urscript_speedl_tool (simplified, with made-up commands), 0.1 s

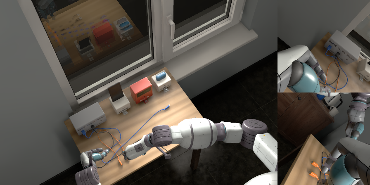R -158 1878 646, -26 93 25, -90 -13 -42, 8, tips 21 38 153, 23 78 154, 8 54 93. L -295 1822 641, 58 59 57, 81 -49 -32, 8, tips 21 -38 153, 23 -78 155, 9 -54 93. Base. Camera 1946, -6 88 46, 100 7 0

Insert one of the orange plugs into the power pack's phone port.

right: speedl(in_tool([0.077, 0.087, 0.013, 0.13, -0.42, -0.46]), a=5)
right: rq_move(239)
right: set_thumb([0.000, 0.000, 0.000])
right: set_index([0.000, 0.000, 0.000])
right: set_middle([0.000, 0.000, 0.000])
left: speedl(in_tool([-0.042, 0.057, -0.033, -0.62, -0.20, 0.24]), a=5)
left: rq_move(238)
left: set_thumb([0.000, 0.000, 0.000])
left: set_index([0.000, 0.000, 0.000])
left: set_middle([0.000, 0.000, 0.000])
set_base([0.000, 0.000, 0.00])
